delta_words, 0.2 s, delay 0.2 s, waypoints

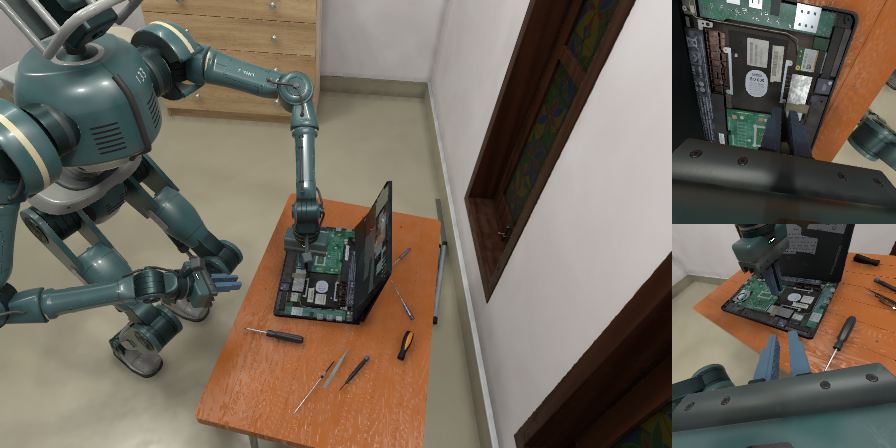R -207 931 704, 76 48 44, 50 0 -87, 14. L -32 995 817, 1 100 0, -99 1 16, 9. Base. Camera 1069, 4 71 70, 100 -5 0

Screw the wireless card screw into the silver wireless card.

R down 3 tipaway 0 L down 3 close 9 B500500500
